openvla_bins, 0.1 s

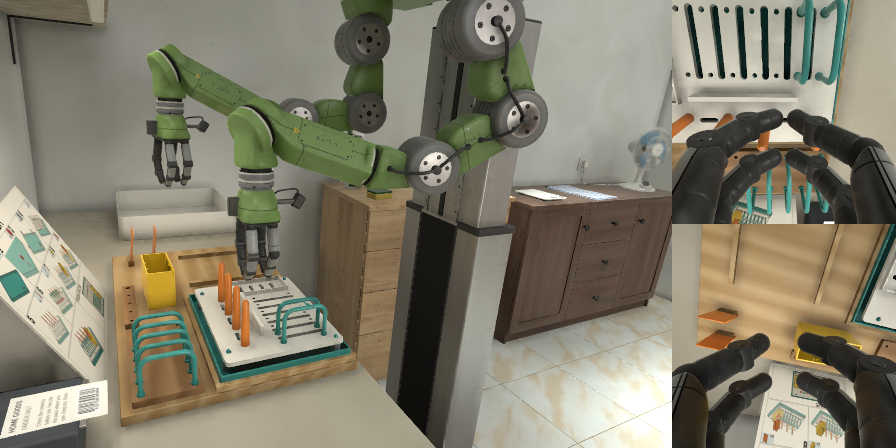R -388 -108 1053, -7 96 28, 66 26 -70, 21, tips 19 -18 147, 18 19 146, -18 18 147, -18 -19 146. L -143 82 796, -4 97 25, 44 24 -86, 2, tips 19 10 146, 18 -9 146, -18 -9 146, -18 10 146. Base. Camera 1274, 7 -96 -28

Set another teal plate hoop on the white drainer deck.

128 128 128 128 128 128 43 128 128 128 128 128 128 128 128 128 128 128 128 109 131 126 127 129 126 27 128 128 128 128 128 128 128 128 128 128 128 128 128 128 128
